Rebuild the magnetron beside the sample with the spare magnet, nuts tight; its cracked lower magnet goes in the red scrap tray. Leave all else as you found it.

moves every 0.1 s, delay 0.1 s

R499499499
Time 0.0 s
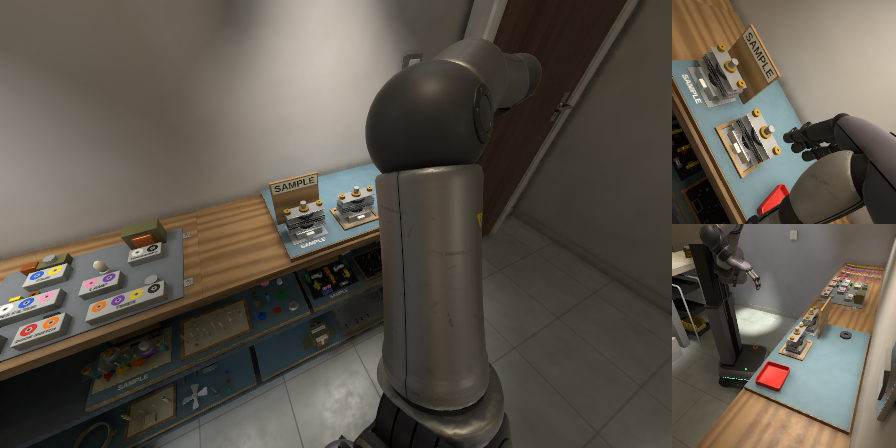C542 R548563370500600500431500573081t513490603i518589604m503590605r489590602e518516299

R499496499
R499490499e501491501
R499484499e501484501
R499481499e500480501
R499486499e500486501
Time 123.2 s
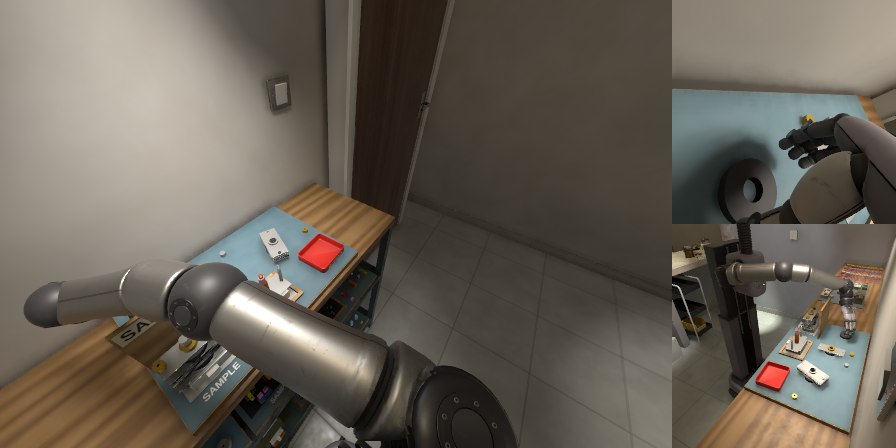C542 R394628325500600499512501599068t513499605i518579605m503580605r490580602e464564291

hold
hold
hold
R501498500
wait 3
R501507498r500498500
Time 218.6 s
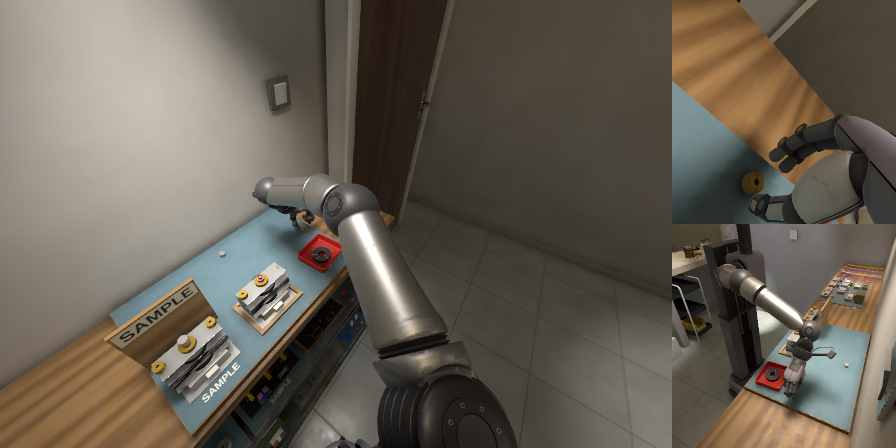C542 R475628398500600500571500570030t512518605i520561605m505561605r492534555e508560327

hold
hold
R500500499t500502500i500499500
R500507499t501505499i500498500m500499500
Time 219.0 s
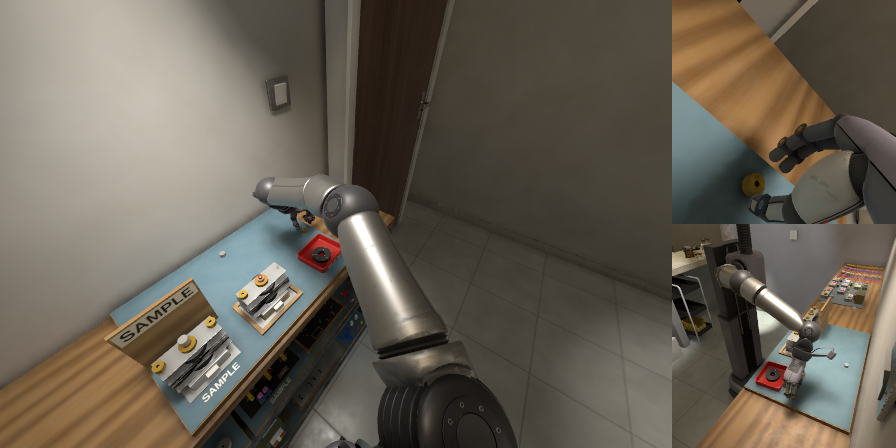C542 R475628398500600500571500571030t512518605i520561605m505561605r492534555e507560327

R501513498t501509498i500496499m500497499r500500499
R501517498t501500500i500499500m500498500r500500501
R500515498t500502500i500496500m500497500
R500509499501501500500t499501501m500497501r500500501
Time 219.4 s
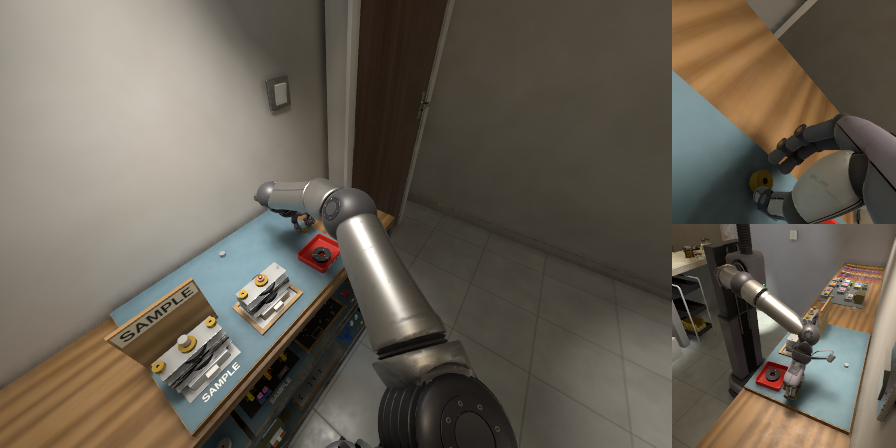C542 R475632398500600500571500570022t513524604i520558605m505559604r492534555e507562328

R500504499i500495500m500496500
Rt500503500i500495500m500496500
Rt500503500m500495500
Rt500503499i500499500m500499500
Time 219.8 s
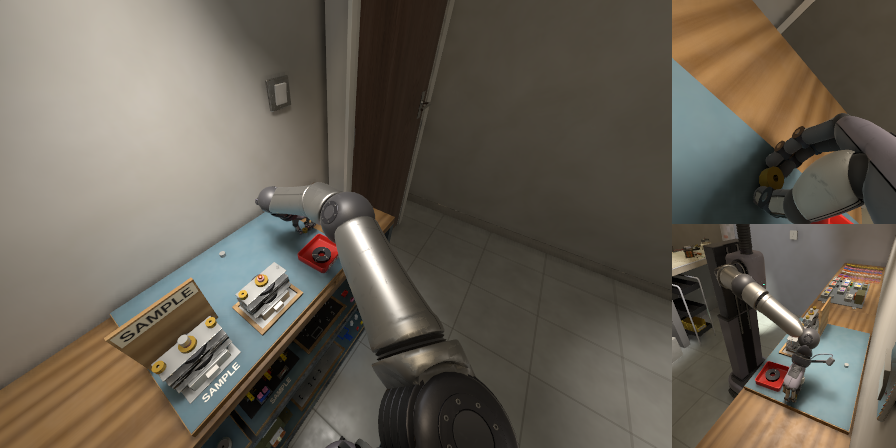C542 R475635398500600500572500570016t512525605i520553605m505554605r492534556e506564328

Rt501508498i499497499m500498499r500500498
Rt501513496i499495498m500496498
Rt501513496i499494498m500494498r500500497
Ri499493498
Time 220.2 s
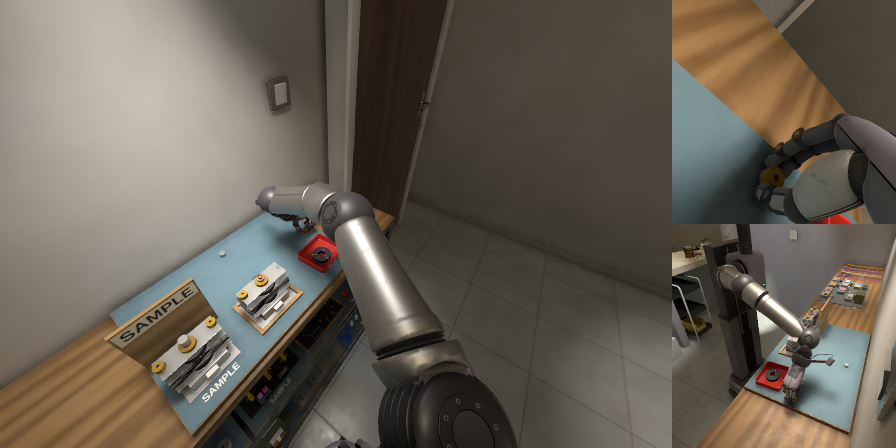C542 R475635398500600500572500570013t513528604i520552605m505554605r492534554e506564328

R500499498m499493498r500500498
R500498498t501512496r500500498
Rr500500498
hold
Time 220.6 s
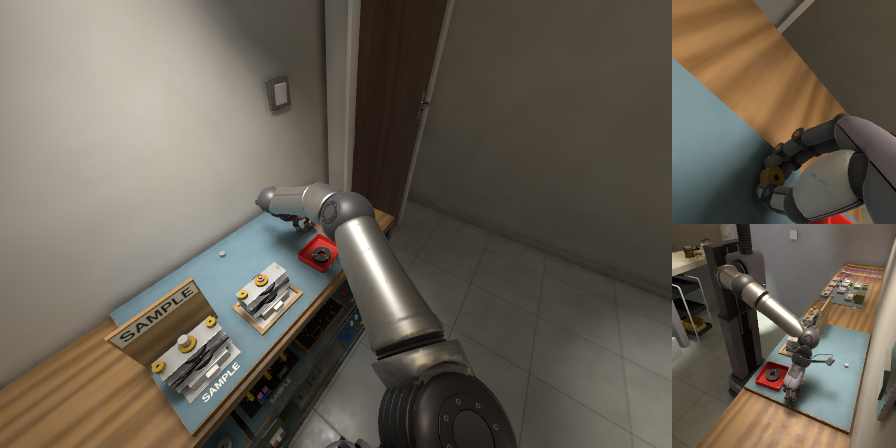C542 R475635398500600500572500570012t513528604i520552605m505553605r492534552e506563328

Rr500500498
hold
hold
R500493495500497500500r500501498
R499487491500493500500
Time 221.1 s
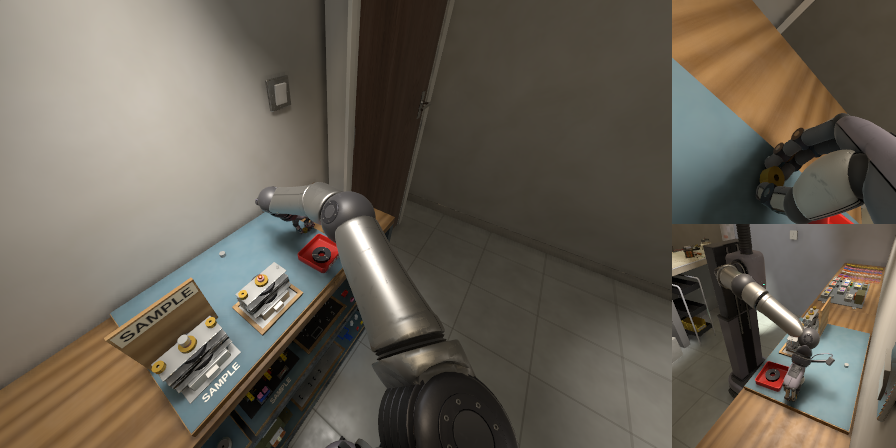C542 R475635397500600500571500570012t513528604i520552605m505553605r492534549e507563328

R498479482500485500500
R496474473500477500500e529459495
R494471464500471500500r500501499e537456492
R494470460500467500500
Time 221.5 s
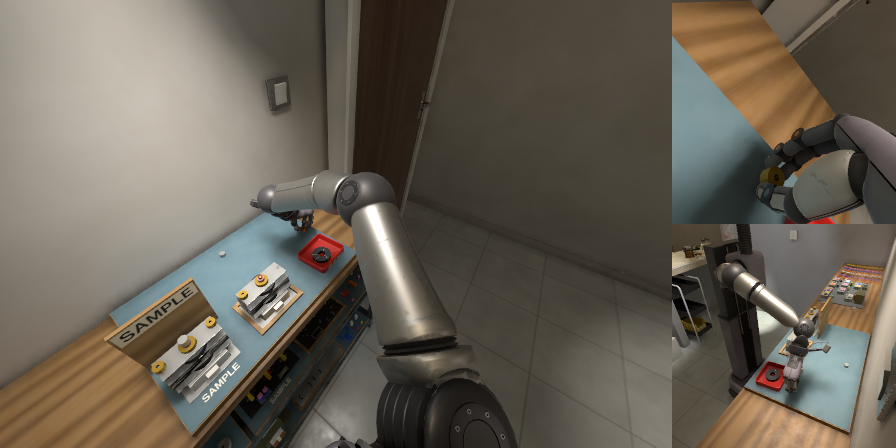C542 R474627390500600501552500585012t513528604i520552605m505553605r492535548e516550326

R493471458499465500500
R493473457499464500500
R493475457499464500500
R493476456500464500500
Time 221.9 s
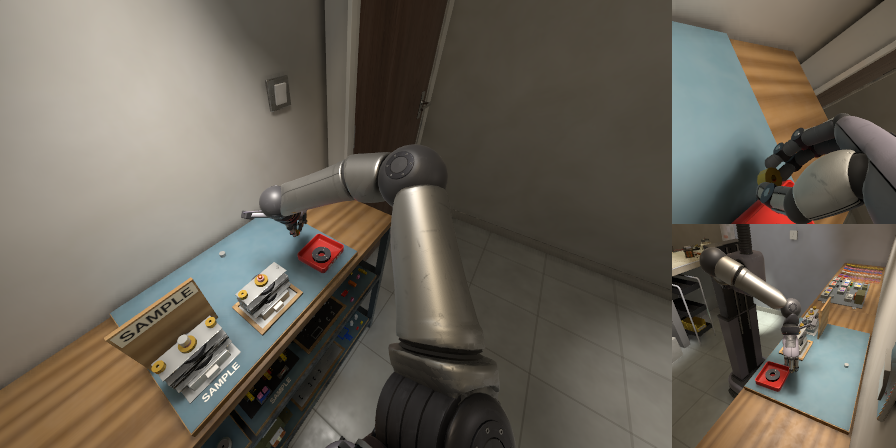C542 R472618378500600500518500598012t513528604i520552605m504552605r492536547e527542324

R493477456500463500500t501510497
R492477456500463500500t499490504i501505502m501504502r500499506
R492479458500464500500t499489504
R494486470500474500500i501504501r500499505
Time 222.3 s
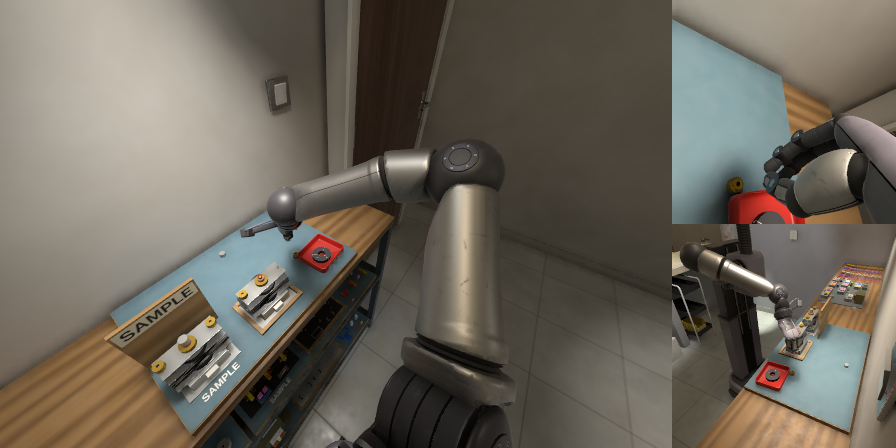C542 R469609361500600500468499595006t513532604i520550605m505550605r492535551e545538319

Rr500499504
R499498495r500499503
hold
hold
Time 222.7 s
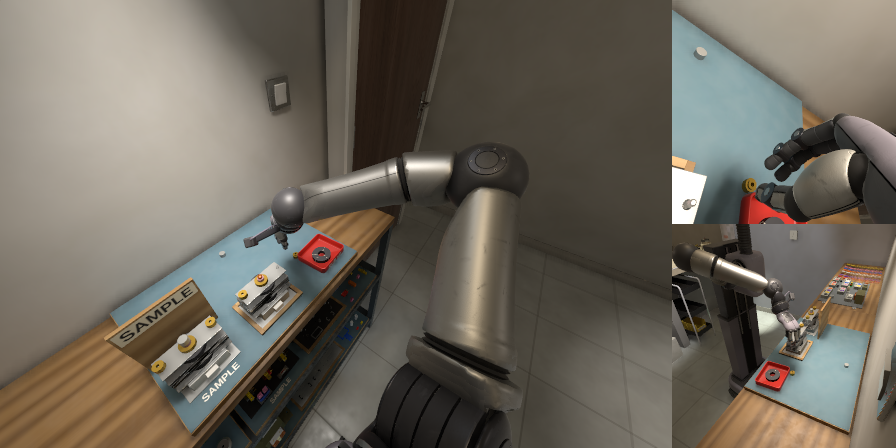C542 R468608357500600500457500590012t512528605i520551605m505551605r492534555e548539318

hold
Rt500494501i500508502m499496497
Rt500482502i499520503m499487485
Rt500473501i496528501m499485470
Rt501470499i495528498m499489466
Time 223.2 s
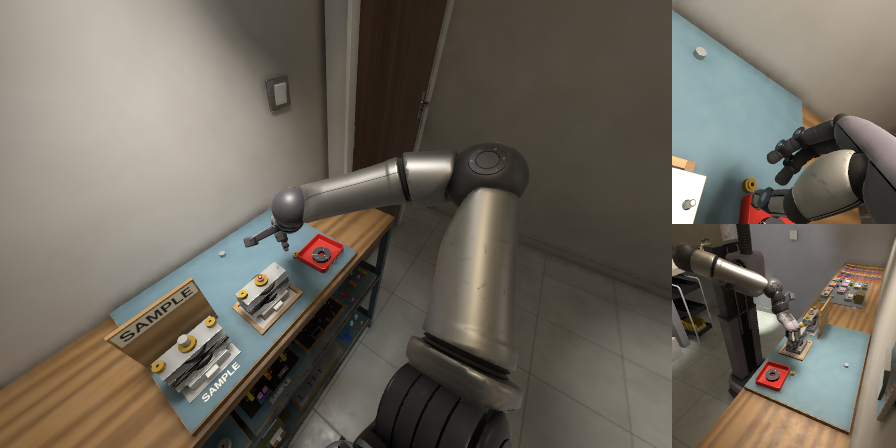C542 R468608357500600500457500590028t512513607i519568608m505539591r492534555e548539318

Ri496520496m500498473
Rt500485497i495511497m501501489
Ri497505498m501500495
Rm501500497
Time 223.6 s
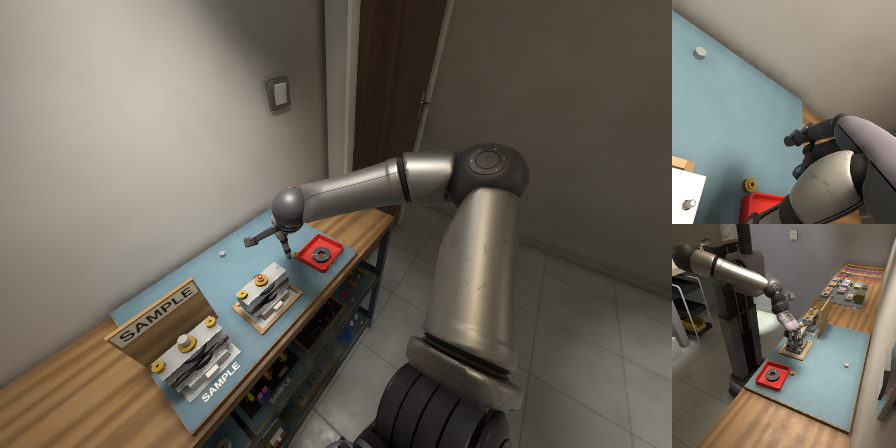C542 R468608357500600500457500591058t513492604i514588604m505537566r492534555e548539318

Rt500502501i499495501
R500501502501506499500t500511501i500485501
R500503506501513497500i500484501
R500507510502521493500t500511500i500487500
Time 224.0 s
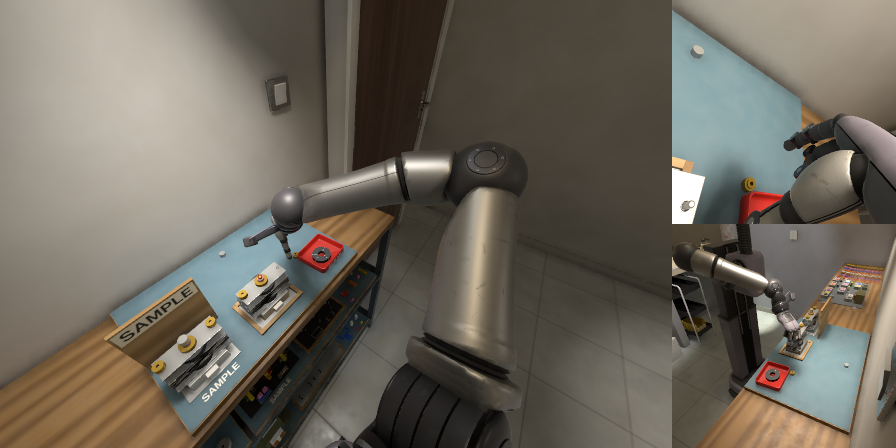C542 R469608358501600501463500593048t512497605i513576605m505537563r492534555e546538318

R500511512503526488500i500488500
R500514514503528484500t500506499i500487500
R500515515502528482500t500511500
R499516515501527481500t500512500i500495500
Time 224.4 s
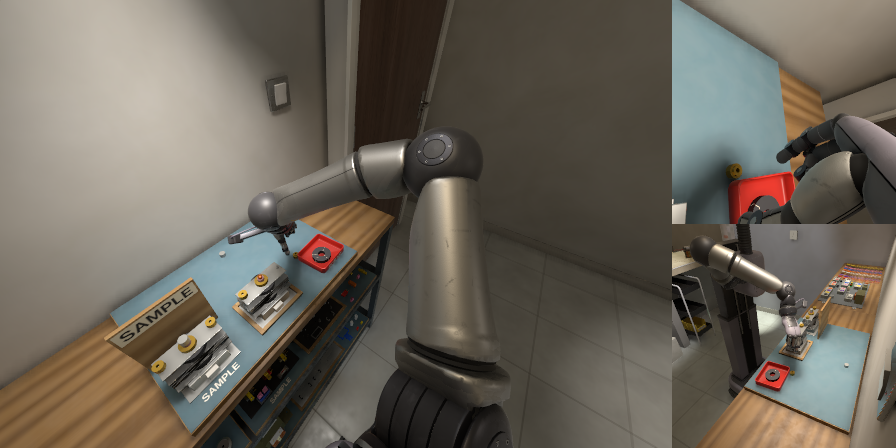C542 R470613363518598500494501600031t513506605i513562605m505537563r492534555e528534319

R500517515500525481500t500510500i500498500
R499519514498522480500t500505500i499500500
R499520513497519480500i500494499m500500499r500500499
R499521512495515479500i500499500r499500500
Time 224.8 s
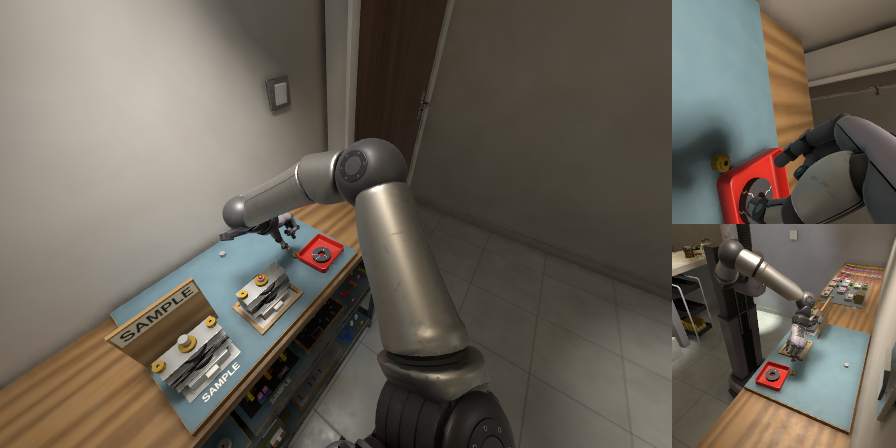C542 R470618368537593492520500598021t513515605i513561605m505537563r492534555e513538320

R499522511495511479500t500503500i500498500r499500500
R499521508494506480500t500509499i501494499m500500499r500500499
R498518504495503484500t500502500i500500501m500500501r501500500
R499511501497501489500t500501500i500502500
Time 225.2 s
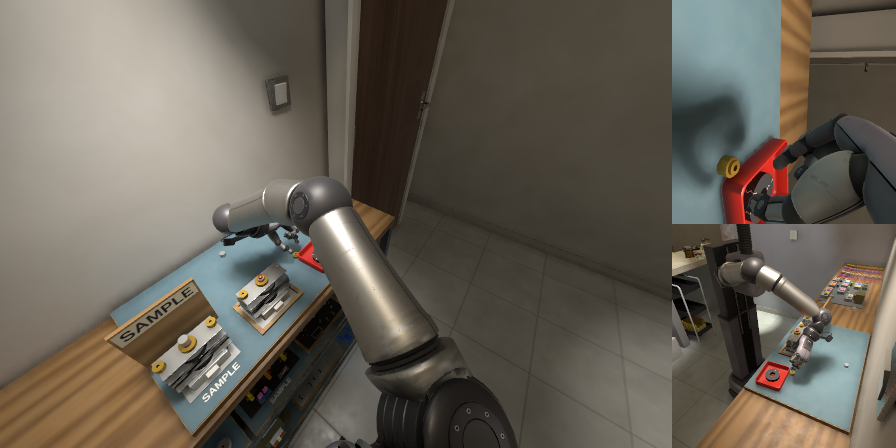C542 R471626371557580480532500595014t513520604i513556605m505537561r491534555e496552321

Rr500500501
hold
hold
hold
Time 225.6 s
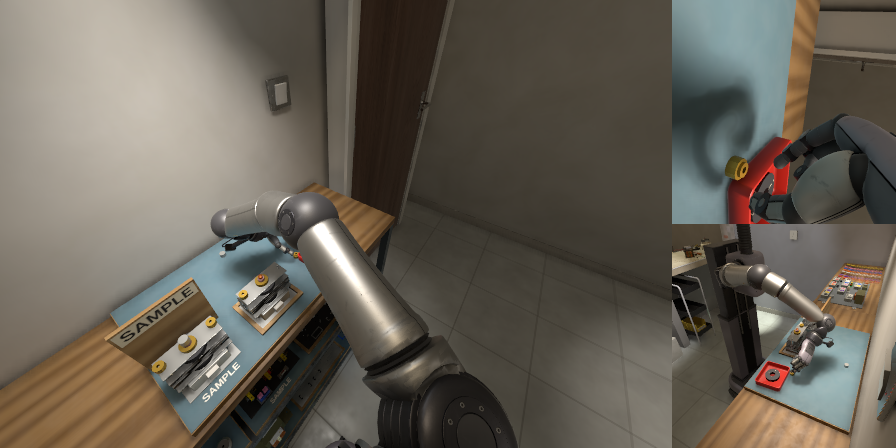C542 R471628372562575478533500594017t513519605i513559605m505537563r491534555e491558320

R499505499
R499510499
R499514499
R499515498
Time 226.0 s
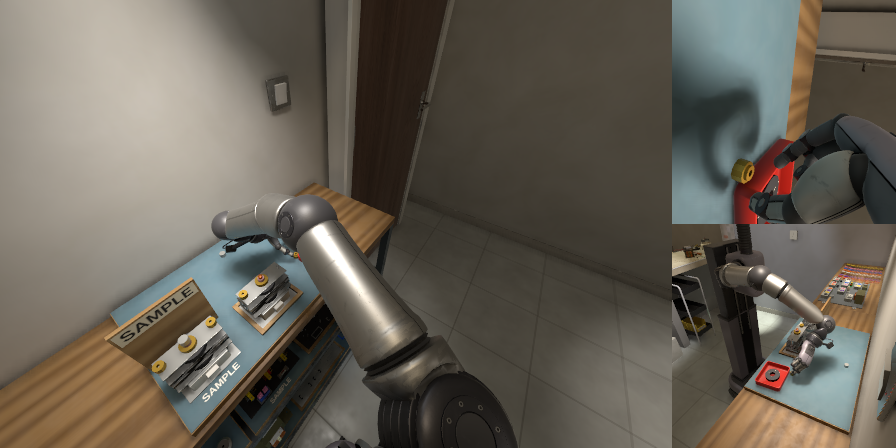C542 R471630372562575479533500594017t513519605i513559605m505537563r491534556e491560320

R500513498
R500510498t500505500i500497500
R500506499t500506500i500496500
R500503499t500506500
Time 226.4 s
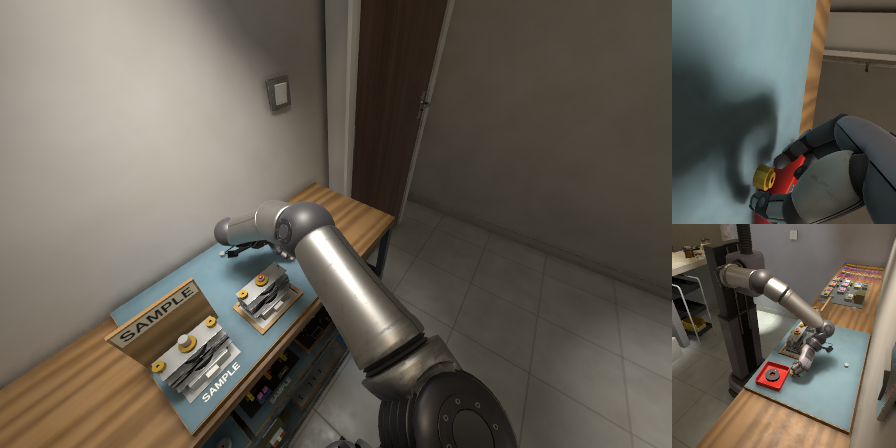C542 R471635371562575479533500594014t513521605i513558605m505537563r491534556e490563320

R500501499t500505500i500496500
Ri500496500
Ri500496500
Rt500503499i500499500
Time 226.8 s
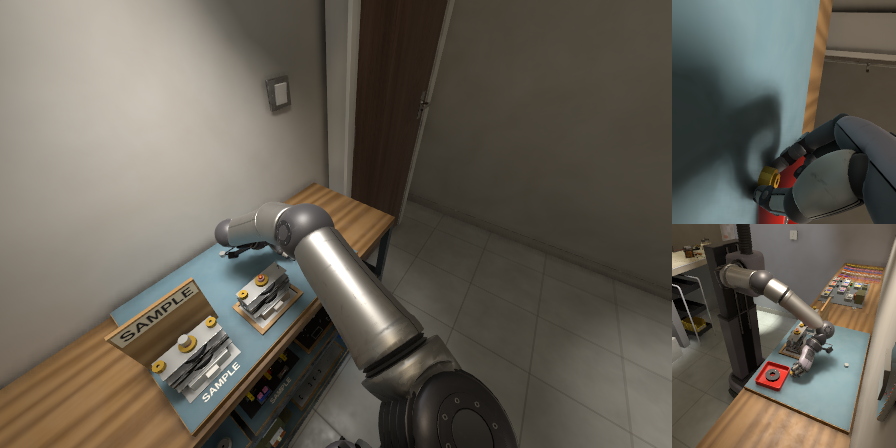C542 R471636372562575479533500594008t513526605i513555605m505537563r491534556e490564320

Rt501507498i501495499m500500498r500500499
Rt501511496i501492497m500500497r500500497
Rt501510497
Rt500510497i501490497m500500497
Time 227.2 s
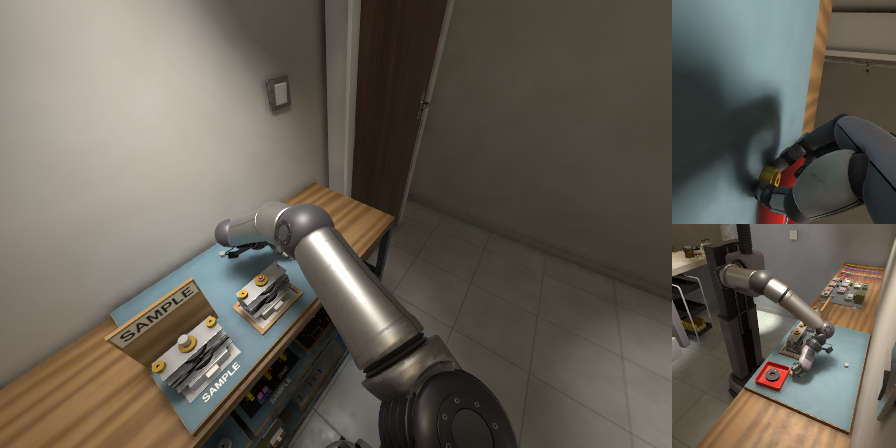C542 R471636372562575479533500594006t513528604i513554605m506537561r491534554e490564320

Rm500500497r500500498
R500498499r500500498
R498494499501499504500m500500497r500500498
R497489500503499508500
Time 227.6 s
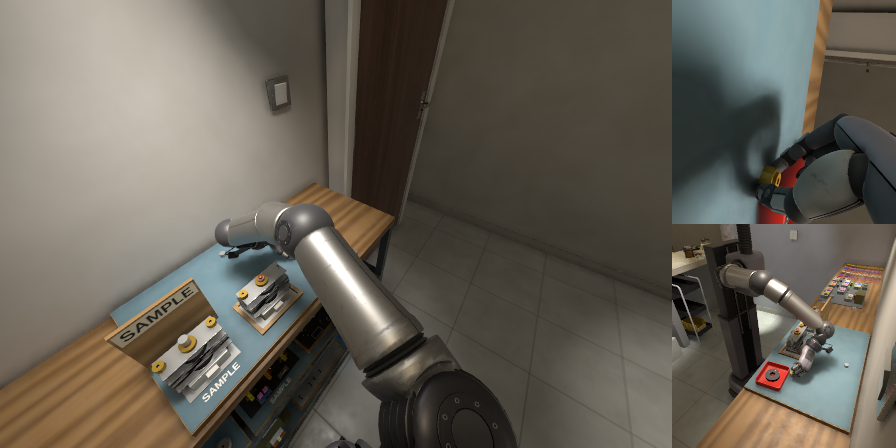C542 R471636372562576479533500594006t512528604i513554605m506537558r491534551e490564320

R495488501505498515500m500500497r500500498
R494489502507498520500
R494492502508499524500
R494494501508499526500m500501498r500501498
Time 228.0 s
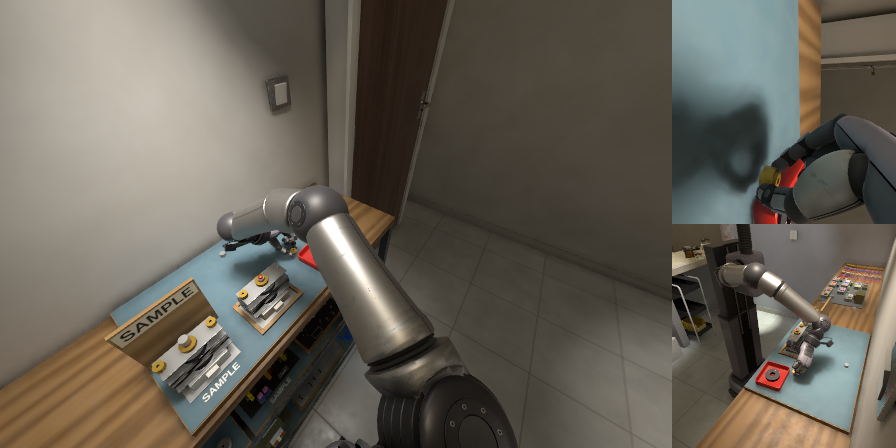C542 R468633373547587485531500595006t512528604i513554605m506537555r491534549e495557322

R495495501508499526500
R495496501508499526500
R495497501508499526500
R495498501508499526500t502509497r500501499
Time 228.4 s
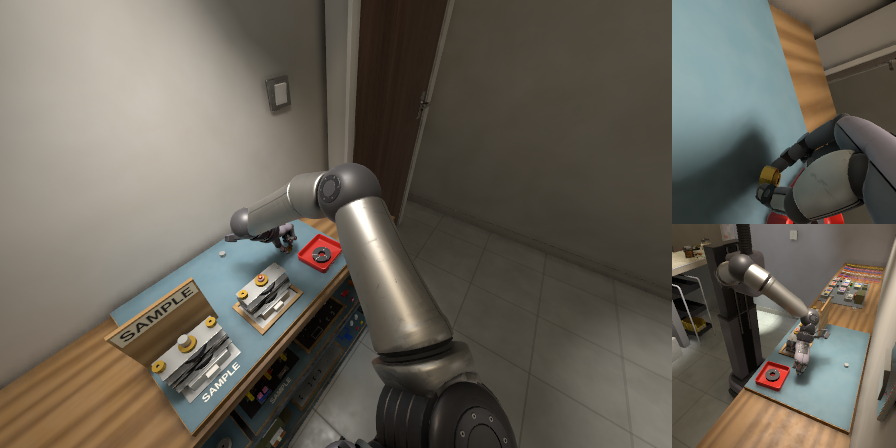C542 R465632374518598495530500596006t512528604i513554605m506538553r491535548e506548323

R496498501508499526500
R497499500508499527500
R498500500508498527500
R499501500508498527500
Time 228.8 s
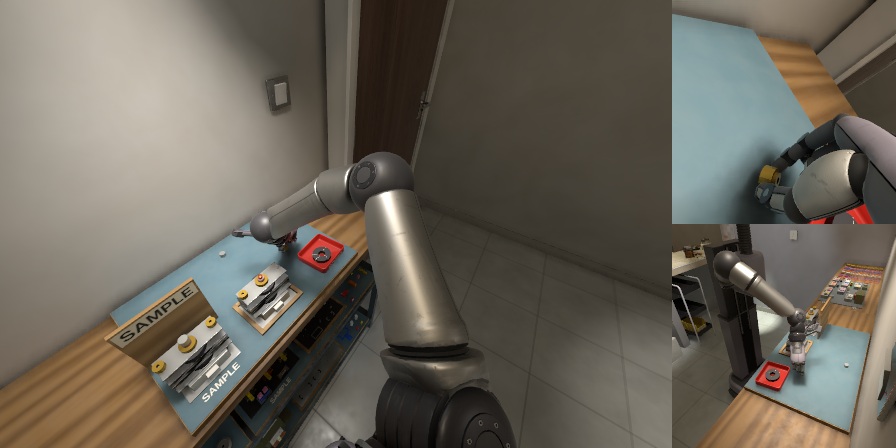C542 R463632375482598506528500596006t513528604i513554605m506538553r491536547e520545325

R500502499507499526500
R501503498507499526500
R502505498506499522500
R502507498505499517500
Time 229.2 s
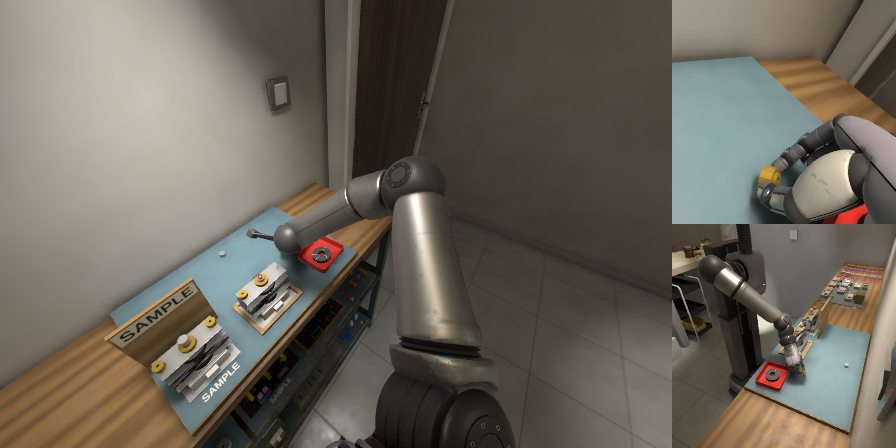C542 R462633375454588513527500596006t513528604i513554605m506538553r491536547e532549327

R501506499503499510500
R499504499t500507498i501492498
R499502499t500502499i500497499
Rt500499500i500501500
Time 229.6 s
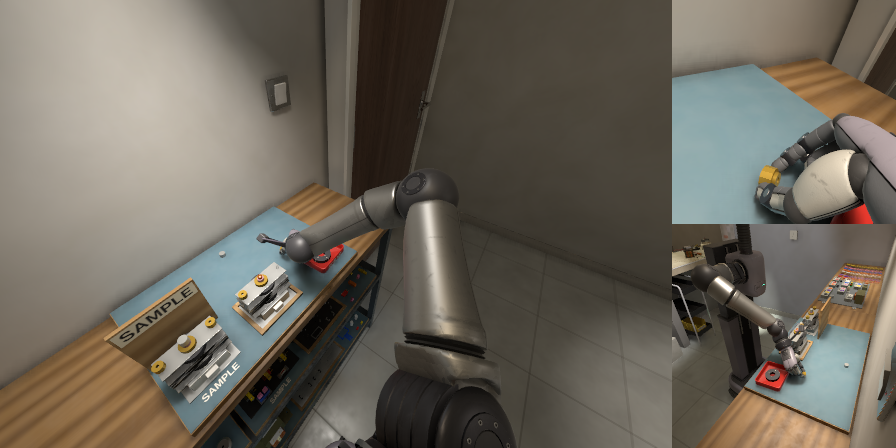C542 R462634375446583514526500597007t513527604i513554605m506538553r491536547e536553328

Rt500498500i500502500
Rt500497500i500504500
Rt500496500i500504500
Rt500494500i500504500m500499504r500499504
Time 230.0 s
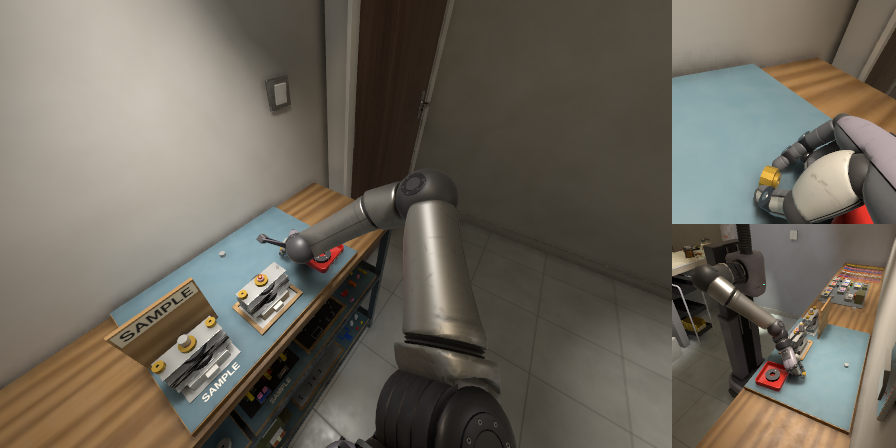C542 R462634375446583514526500597010t513525604i513557605m506538553r491536547e536553328

Rm500500505
Rm500500505r500499504
Rt500498500m500500505r500499505
Rm500499504
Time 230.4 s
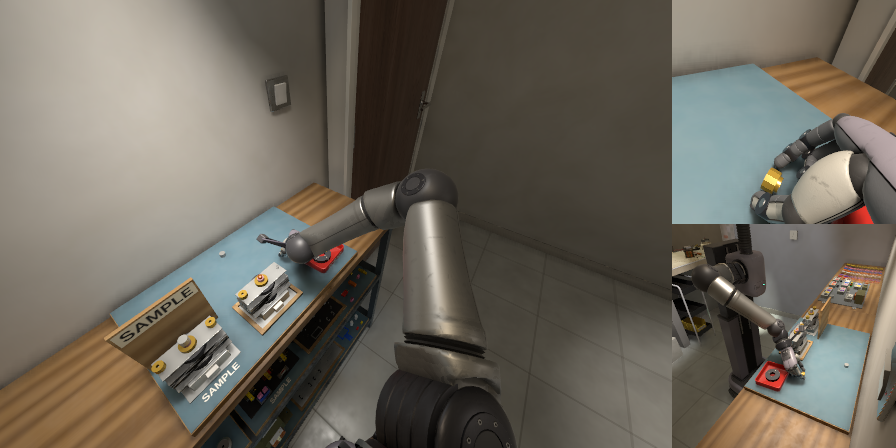C542 R462635375446583515526500597017t513520604i513560605m506538558r491535551e536553328

Rm500499504r500499504
R500499499500500499500m499500502r500500502
R499498499499500495500
R498497500497500489500
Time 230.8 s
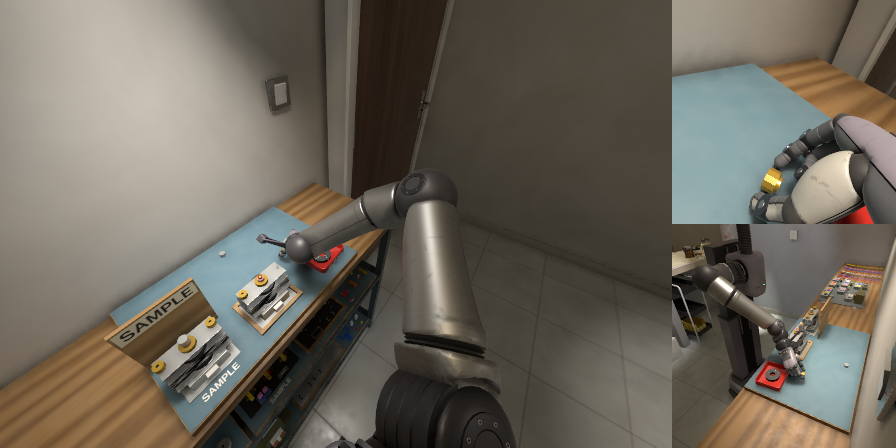C542 R462635375447583514526500597017t513519604i513560605m505537562r491534555e536553328

R497495500495500481500
R496495501493500474500e456477492
R495495501492500469500e451483491
R494496500491500467500
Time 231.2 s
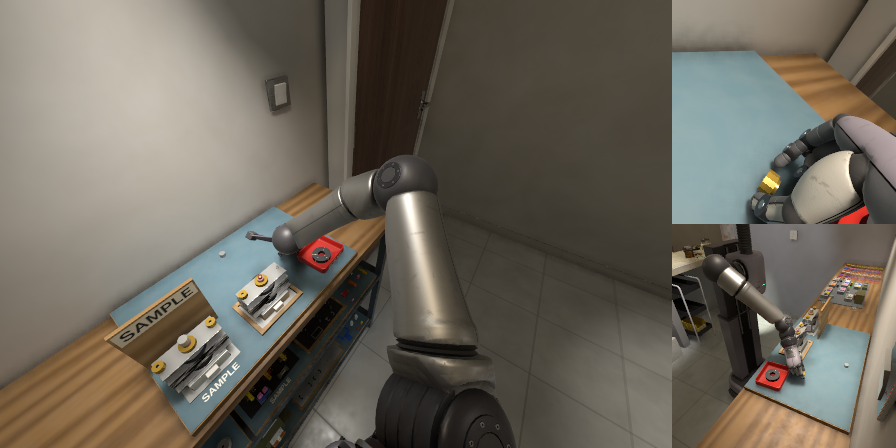C542 R462634376468594509526500597017t513519604i513560605m505537562r491534555e526547326

R494498499491500466500
R494499499491500466500
R494500499491500467500
R494500499491500467500
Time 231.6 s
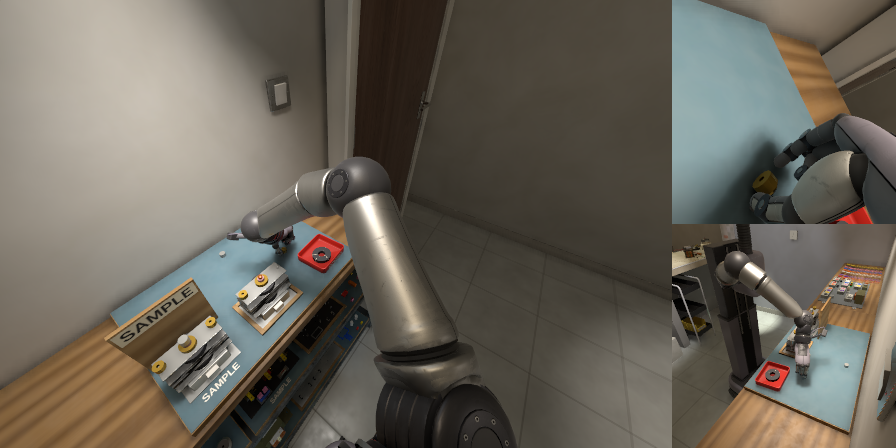C542 R461634376508600499526499597017t513519604i513560605m505537562r491534555e509546323

R494501499491500467500
R495501499491500468500
R495501499492500473500
R496500498494500480500
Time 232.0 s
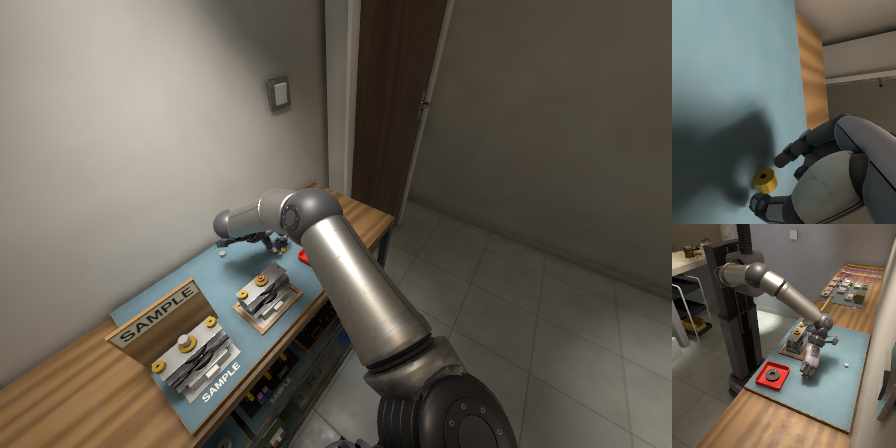C542 R461634376548587487526500597017t513519604i513560605m505537562r491534555e490561319

R498499498497500488500
hold
hold
hold
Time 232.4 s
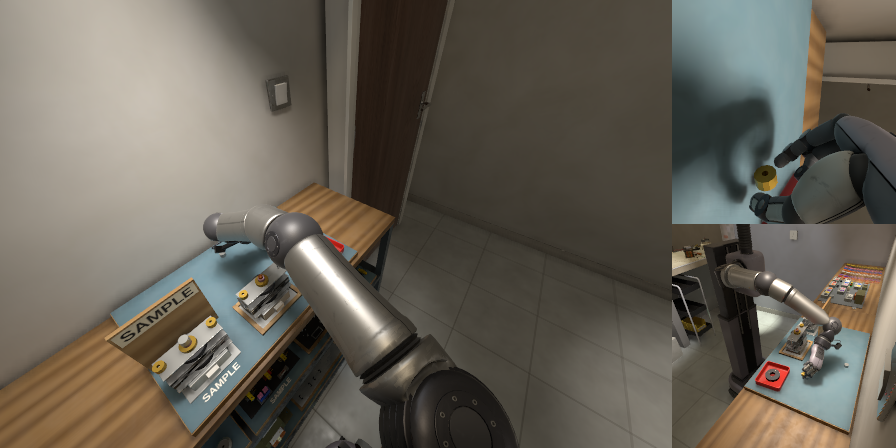C542 R461634376557581484526500597017t513519604i513560605m505537562r491534555e486566318

hold
R500501499500502501500t500503500i500496500
R500503499500503501500t500504500
R500504499500503500500i500495500
Rt500503500i500495500
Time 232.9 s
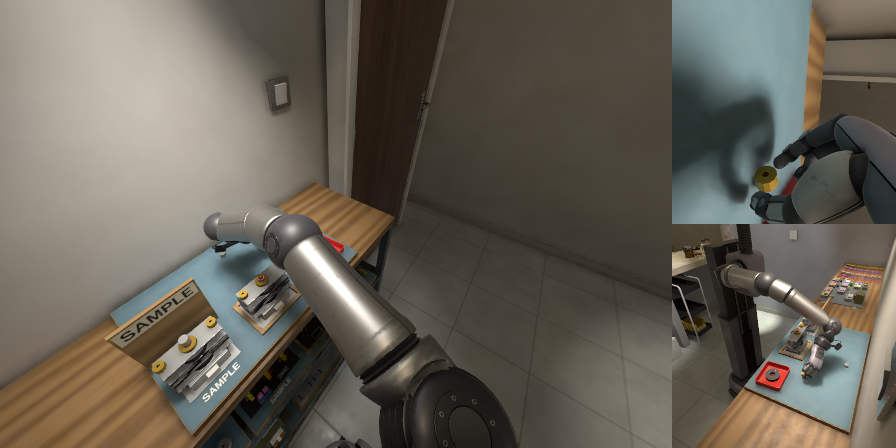C542 R461635376556581483528500596013t513522604i513558605m505537562r491534555e485568318

Rt500503500i500495500
Ri500495500
Rt500503500i500497500
Rt500499500
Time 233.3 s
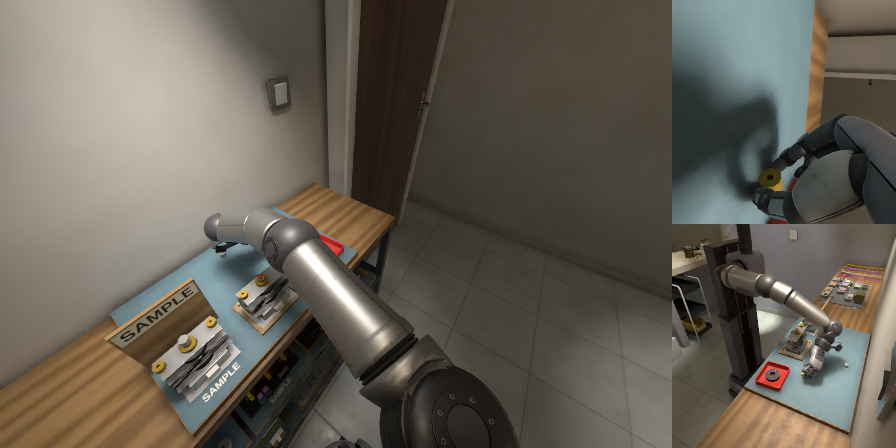C542 R461635376556581483529500596009t513524604i513553606m505537562r491534555e485569317

Rt500504499i501495498r500500499
Rt501508498i502490497m500500497r500500497
Rt501510498
R500498499501500501500
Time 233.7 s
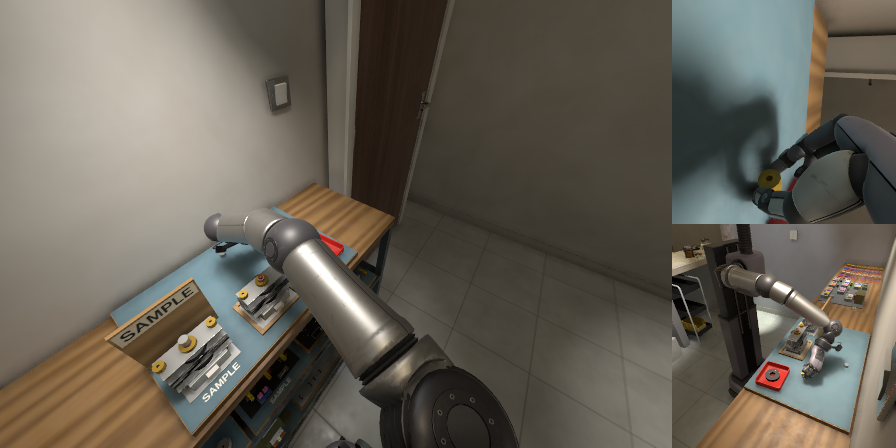C542 R461635376557581483529500596008t513524604i514551605m505537561r491534554e485569317

R500495499502500504500t501510497m500500497r500500498
R501492499503500509500r500500498
R502490499505500517500r500500498
R503491498507500524500t501509498m501500497r500500498
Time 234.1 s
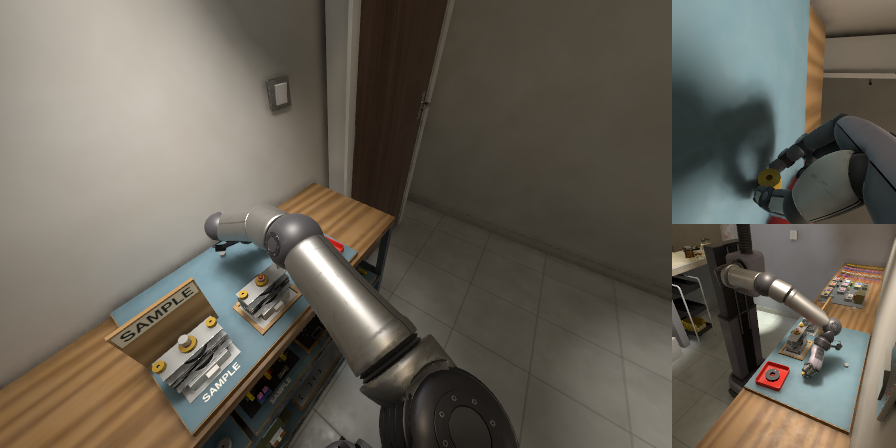C542 R461634376551584485529500596007t513525604i514551605m505537557r491534551e489562319

R504493497509500528500
R504495497509500530500i501491497r500501498
R503497497509500530500m500500498r500501498
R503498497508500530500
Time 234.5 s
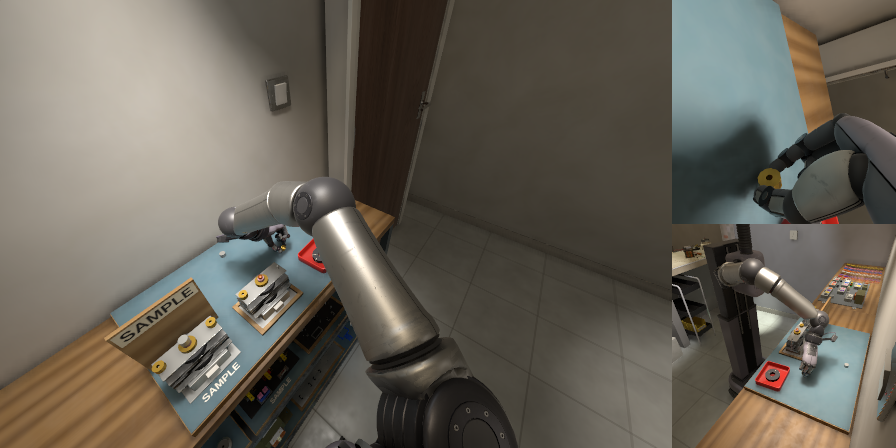C542 R461633376525597493529499596007t513525604i514551605m506537555r491534550e499551322

R503499497508500530500
R504499497509500530500m500501499r500501499
R504500497509500530500
R503501497509500530500
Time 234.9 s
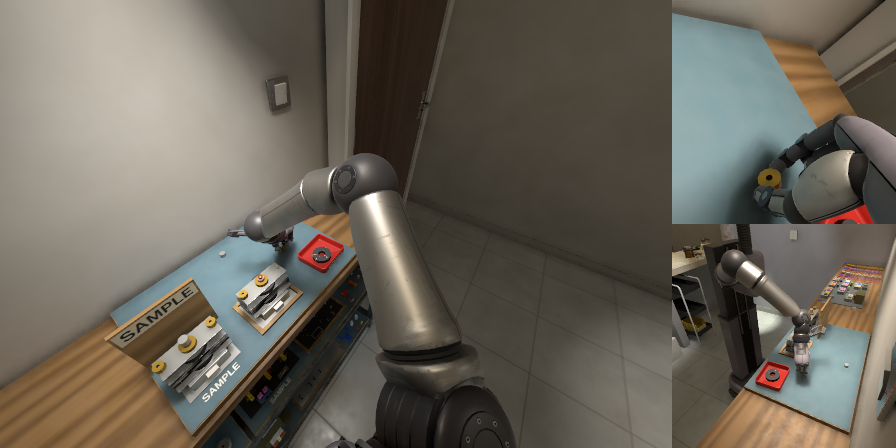C542 R461632376489599504529499596007t513525604i514551605m506537553r491535548e513544323

R503502497508500530500
R502503497508500529500
R502505497507500524500
R501506498506500519500
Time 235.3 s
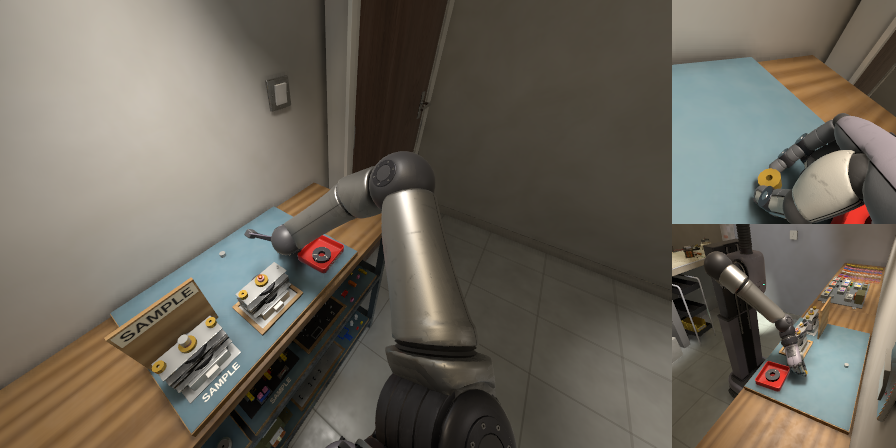C542 R461633376456589513529500596008t513525604i514551605m506538553r491536547e527546326

R500505499
R499503500502500505500t501507498i500493498
R499501500t500502499i500498499
Rt500499500i500501500
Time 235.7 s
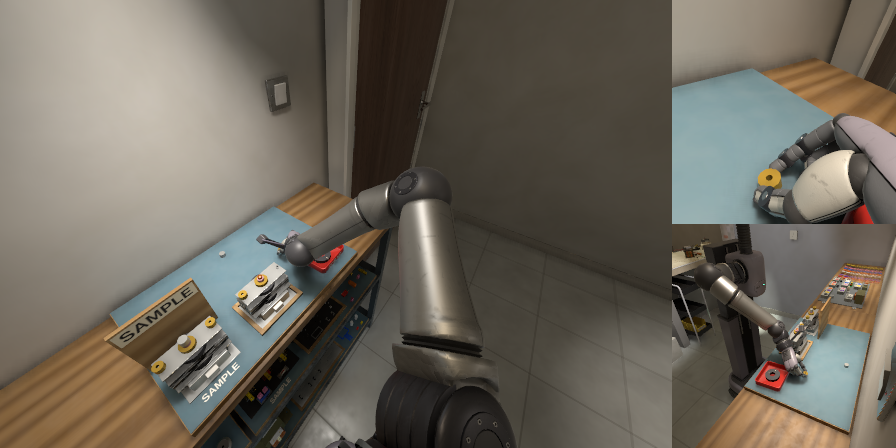C542 R460635376441579518529500596008t513525604i514551605m506538553r491536547e534552328

Rt500498500i501502500
Rt500497500i500503500
Rt500496500i500504500
Rt500495500i499507500m500499504r500499503
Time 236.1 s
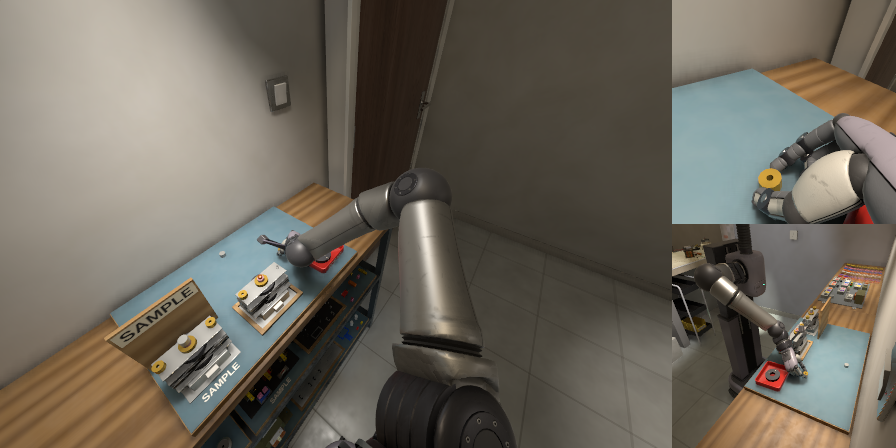C542 R460635376441579518529500596011t513523604i514553605m506538553r491536547e534553328

Rm500500505r500498505
Rr500498506
Rm500500505r500499505
hold
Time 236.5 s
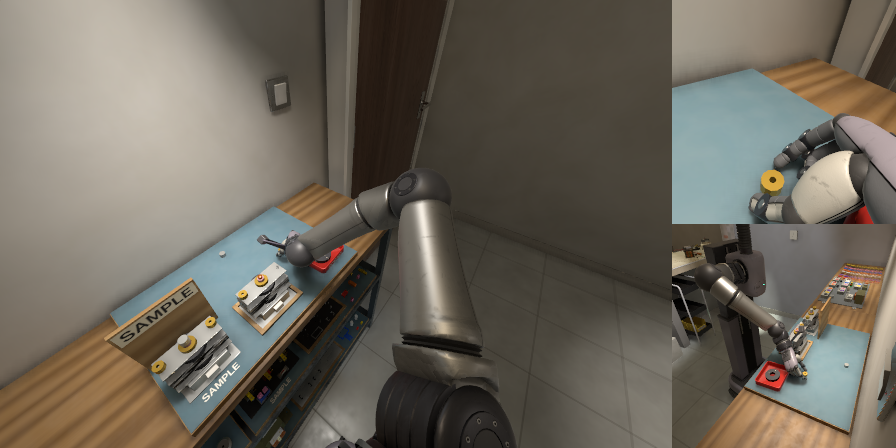C542 R460635376441579518529500596018t513518604i513560605m506538557r492534552e534553328

Rm499499504r500500502
hold
R500497499
R500494499m500500501
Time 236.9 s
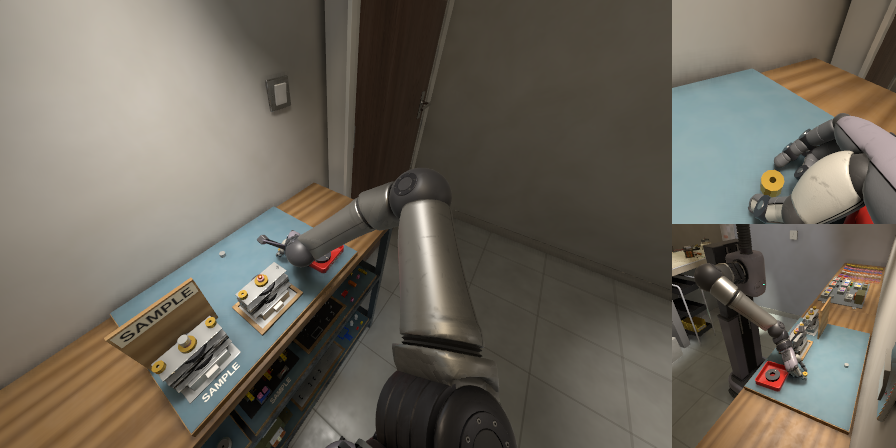C542 R460635376441579518529500596019t513518604i513561605m505537562r492534555e534553328

R499488499499500496500
R499484499497499490500
R498483499495494482500
R497485500495488477500
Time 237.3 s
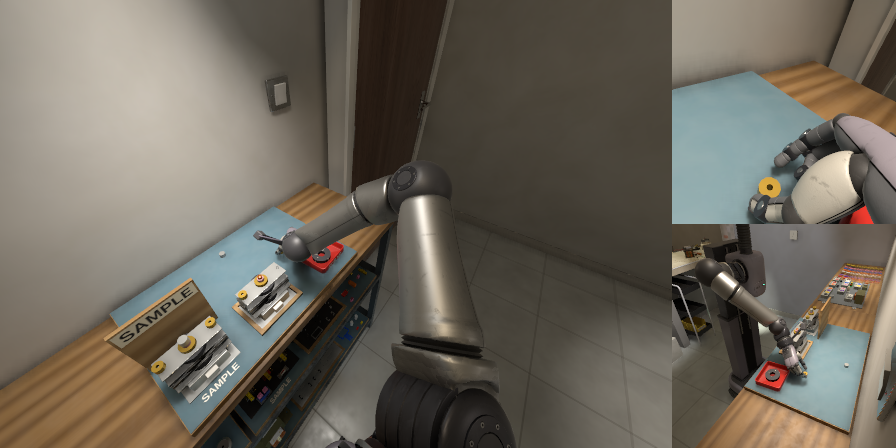C542 R460631376447583516528500596019t513518604i513561605m505537562r492534555e532549327

R496488501496482474500e467470484
R496490501497477473500e469477485
R497492501498473473500
R497494500500471474500
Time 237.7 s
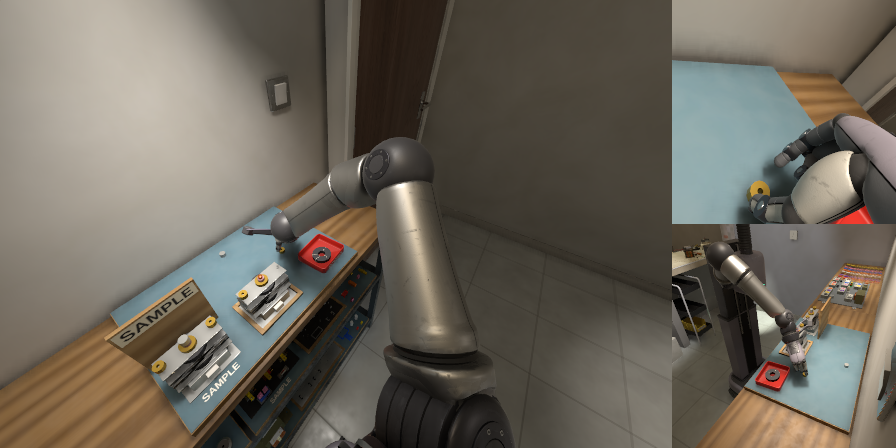C542 R460628376473596502506499600019t513518604i513561605m505537562r492534555e522539322

R497495499502473478500
R497497498503478483500
R499498498502486489500
R499499499501493495500
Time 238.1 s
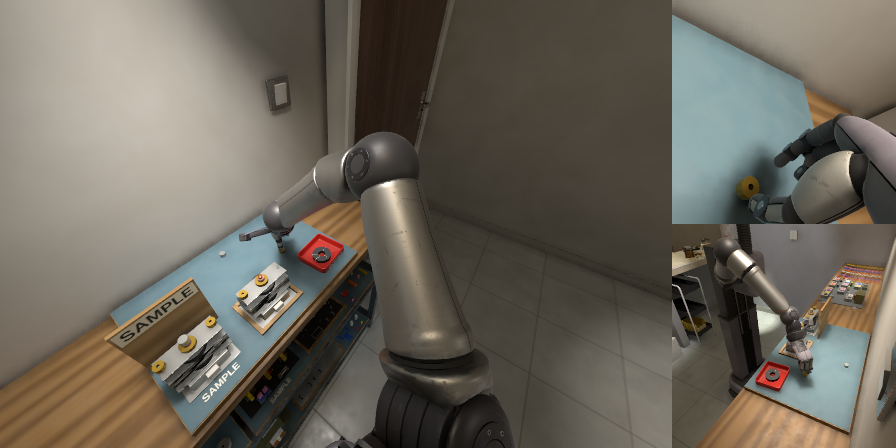C542 R460627376497600500476500597019t513518604i513561605m505537562r492534555e516536319

hold
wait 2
Ri500501500
Rt500494501i501508501m500501509
Rt500483501i503518501m499508527
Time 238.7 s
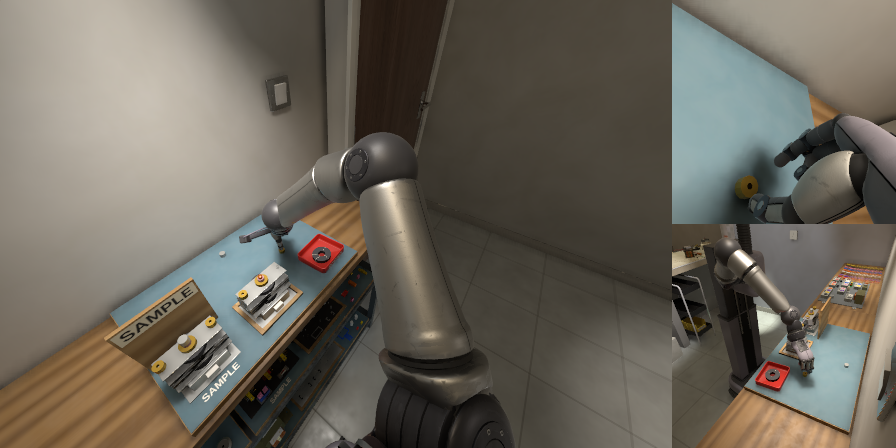C542 R460627376500600500472500596019t513518604i513561605m505537563r492534555e515536319

Rt500476500i503524499m498532540
Rt500477498i505518499m500552533
Ri505513498m501540519
Rm502526503
